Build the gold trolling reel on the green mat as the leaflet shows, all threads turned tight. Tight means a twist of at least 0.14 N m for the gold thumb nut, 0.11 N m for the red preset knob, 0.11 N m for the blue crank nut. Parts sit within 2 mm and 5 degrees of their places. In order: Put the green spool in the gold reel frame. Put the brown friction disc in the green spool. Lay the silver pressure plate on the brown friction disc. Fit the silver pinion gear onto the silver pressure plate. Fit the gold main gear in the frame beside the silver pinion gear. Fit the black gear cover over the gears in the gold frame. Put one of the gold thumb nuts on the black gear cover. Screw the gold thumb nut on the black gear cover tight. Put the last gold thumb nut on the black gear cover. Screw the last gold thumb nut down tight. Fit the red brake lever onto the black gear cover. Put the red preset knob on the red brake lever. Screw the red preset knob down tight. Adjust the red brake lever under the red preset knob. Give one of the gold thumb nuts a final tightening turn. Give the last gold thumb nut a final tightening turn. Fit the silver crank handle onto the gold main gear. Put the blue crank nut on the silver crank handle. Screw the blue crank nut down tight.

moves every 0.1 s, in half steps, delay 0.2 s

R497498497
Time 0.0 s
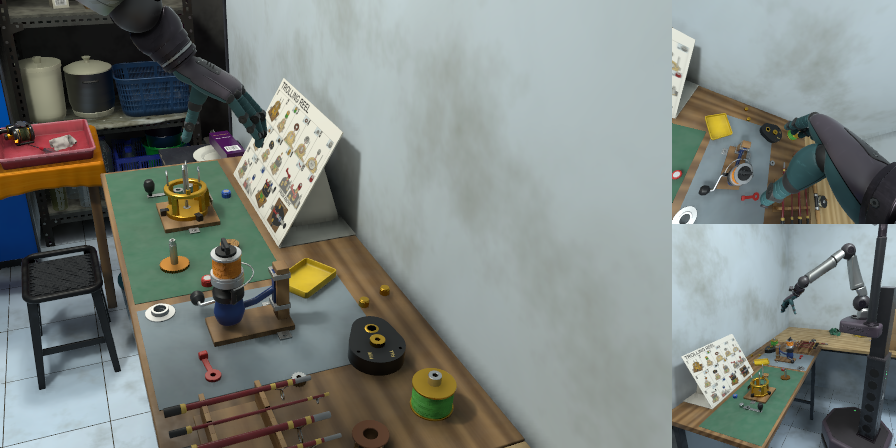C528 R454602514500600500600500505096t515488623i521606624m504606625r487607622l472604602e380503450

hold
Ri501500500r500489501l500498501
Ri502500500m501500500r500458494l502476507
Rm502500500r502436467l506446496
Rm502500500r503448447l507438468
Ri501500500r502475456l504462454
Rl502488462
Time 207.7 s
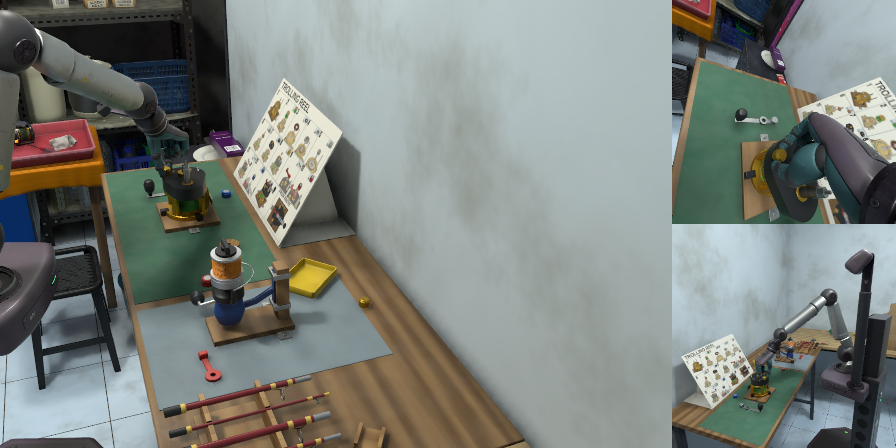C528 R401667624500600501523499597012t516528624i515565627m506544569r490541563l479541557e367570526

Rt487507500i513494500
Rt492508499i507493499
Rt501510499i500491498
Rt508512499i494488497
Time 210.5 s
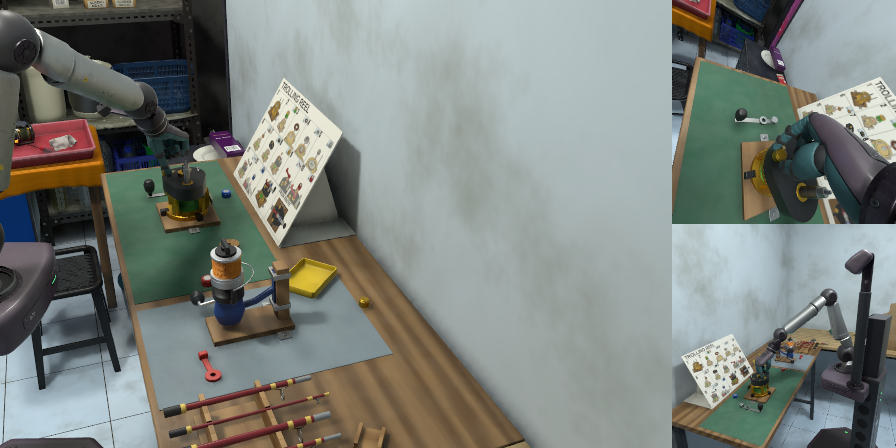C528 R401667624500600501523499597000t505537624i526558626m506544569r490541563l479541557e367570526

Rt511509497i495490496
Rt511510497i495489496
Rt511511496i495488496
Rt511512496
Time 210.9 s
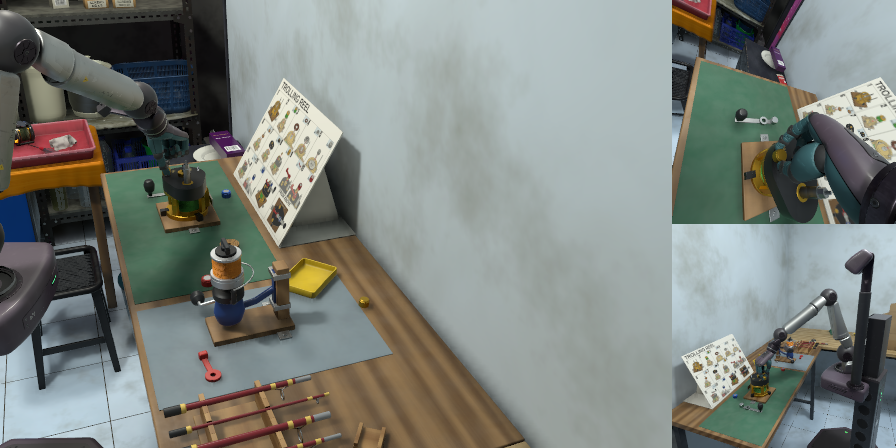C528 R401667624500600501523499597004t508533624i521561627m506544569r490541563l479541557e367570526

hold
Rt504499500i499500500
Rt502496500i499503500
Rt501495500i499504500
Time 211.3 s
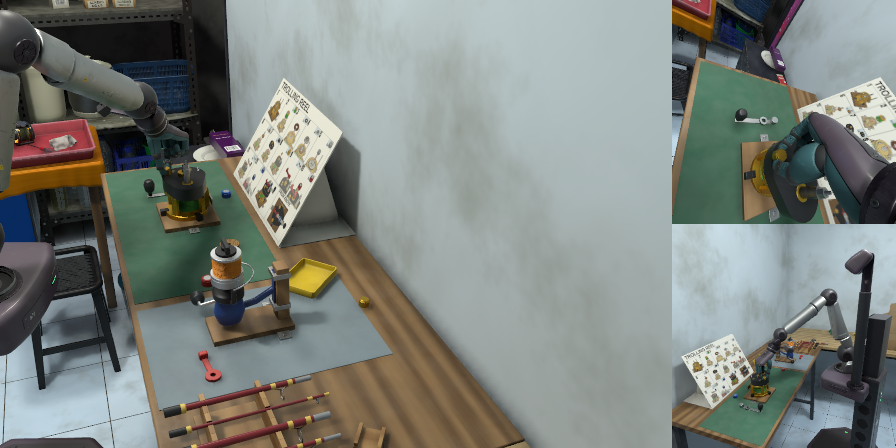C528 R401667624500600501523499597007t516532625i516562627m506544569r490541563l479541557e367570526

Rt497497499i502503499
Rt491500499i508500499
Rt486504500i512496500
Rt487506500i512494500
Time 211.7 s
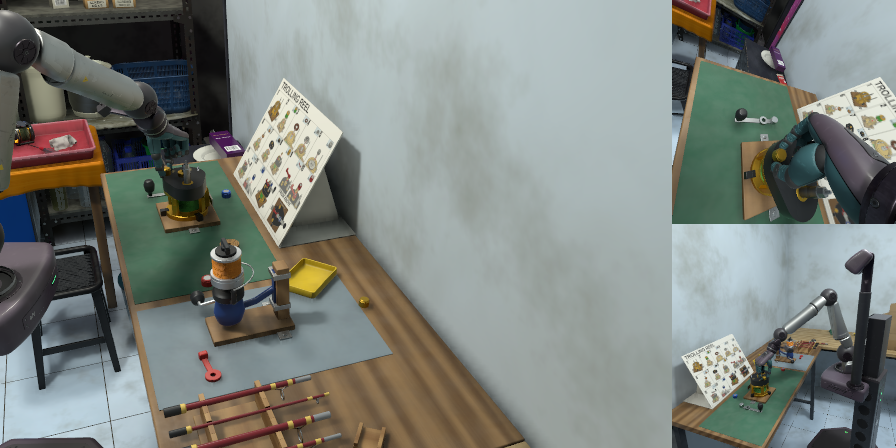C528 R401667624500600501523499597012t513528624i518565626m506544569r490541563l479541557e367570526

Rt494508500i506493500
Rt503511499i499490498
Rt509513499i494487497
Rt511508499i494490497
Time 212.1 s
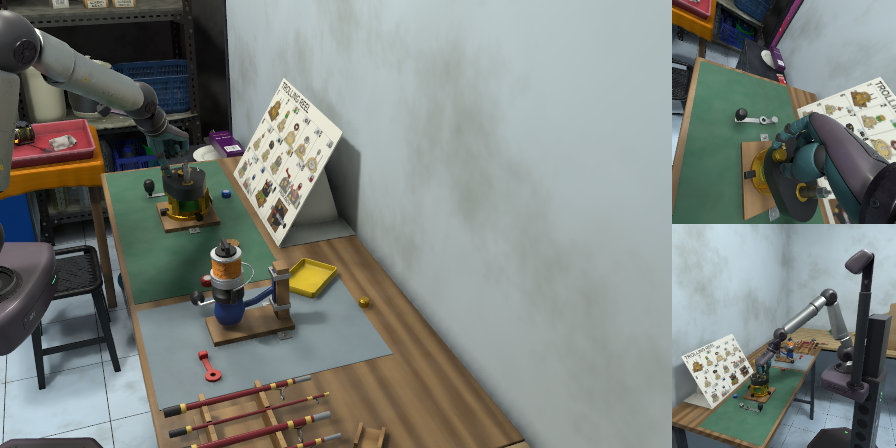C528 R401667624500600501523499597000t503536624i529558626m506544569r490541563l479541557e367570526

hold
Rt510507498i495491496
Rt511508498i495490496
Rt511509497i494490496
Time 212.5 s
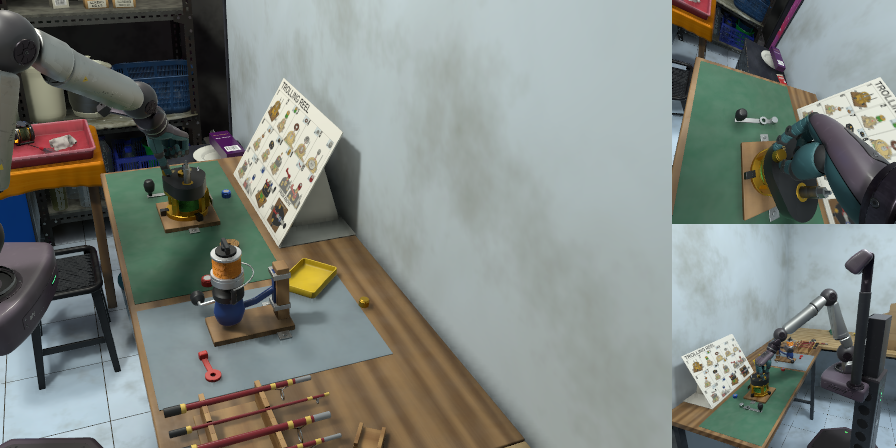C528 R401667624500600501523499597000t505536624i526558626m506544569r490541563l479541557e367570526

Rt511510497i494489496
Rt512511496
Ri496488496
Rt510513496
